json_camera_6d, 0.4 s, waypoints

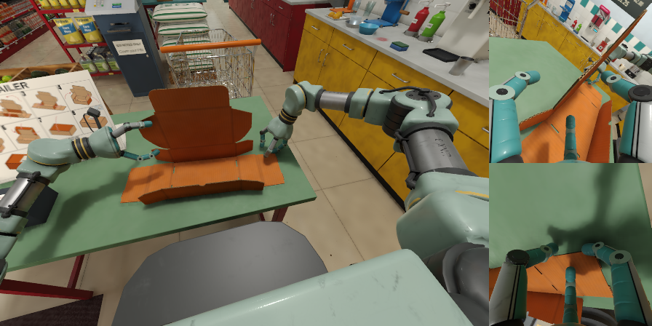R 94 -53 726, -33 65 69, 63 70 -35, 43, tips 0 -30 147, 25 15 146, -26 15 146. L -308 -92 581, 81 -32 49, 38 -34 -86, 104, tips 0 60 147, 52 -30 147, -52 -30 146. Base. Camera 548, 0 -64 -77
{"right": {"position": [0.094, -0.053, 0.726], "rotation": [0.706, -0.314, 0.635, 0.626, 0.695, -0.353], "gripper": 0.043, "thumb": [0.000, -0.030, 0.147], "index": [0.025, 0.015, 0.146], "middle": [-0.026, 0.015, 0.146]}, "left": {"position": [-0.308, -0.092, 0.581], "rotation": [-0.440, -0.884, 0.160, 0.379, -0.344, -0.859], "gripper": 0.104, "thumb": [0.000, 0.060, 0.147], "index": [0.052, -0.030, 0.147], "middle": [-0.052, -0.030, 0.146]}, "base": [0.000, 0.000, 0.000]}

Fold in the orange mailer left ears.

{"right": {"position": [0.095, -0.048, 0.731], "rotation": [0.703, -0.309, 0.640, 0.627, 0.695, -0.353], "gripper": 0.060, "thumb": [0.000, -0.030, 0.147], "index": [0.048, 0.023, 0.150], "middle": [-0.026, 0.015, 0.146]}, "left": {"position": [-0.329, -0.088, 0.578], "rotation": [-0.440, -0.883, 0.161, 0.379, -0.345, -0.858], "gripper": 0.104, "thumb": [0.000, 0.060, 0.146], "index": [0.052, -0.030, 0.146], "middle": [-0.051, -0.030, 0.147]}, "base": [0.000, 0.000, 0.000]}
